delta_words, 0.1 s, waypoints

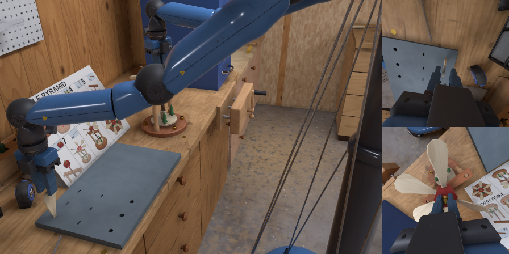R -132 440 1265, 0 100 1, -71 0 -71, 14. L -403 572 720, 0 100 0, -95 0 33, 25. Base. Camera 692, -1 48 88, 100 3 0

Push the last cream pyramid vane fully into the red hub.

R down 1 close 14 L down 9 tipaway 0 B500500500
